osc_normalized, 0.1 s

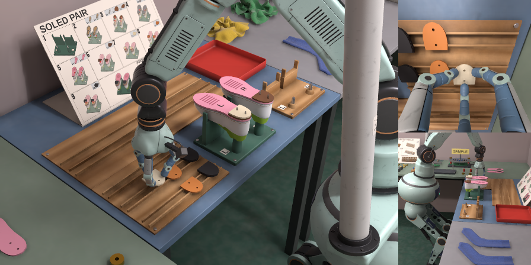R 361 258 44, 0 0 -100, 49 87 0, 31, tips 0 -22 147, 21 12 148, -21 12 148. Base. Camera -301 861 849, 52 -60 -61, -75 -66 1

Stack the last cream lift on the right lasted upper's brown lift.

[-0.021, -0.109, 0.086, 0.000, 0.000, 0.000, 0.77, 0.000, 0.000, 0.000, 0.000, 0.000, 0.000, 0.000, 0.000, 0.000, 0.000, 0.000, 0.000]
